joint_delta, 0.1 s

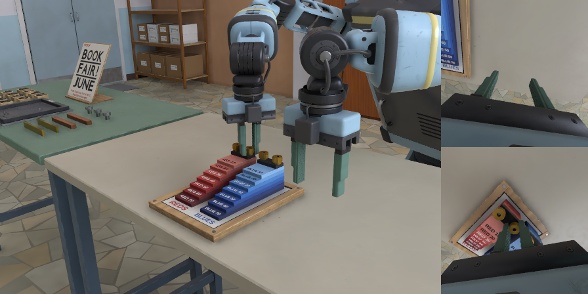R joints 133 -1 -124 65 -57 70 155, 569 2 89, 0 -1 -100, -99 17 0, 19. L joints 124 42 -98 74 97 -90 52, 600 311 136, 1 -1 -100, -33 94 -1, 66. Torso joints 425. Base. Camera 994 852 434, -36 -87 -33, -92 40 -5

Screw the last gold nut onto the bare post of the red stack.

R494506516502483509397510 L500500500500500500500500 B500500500
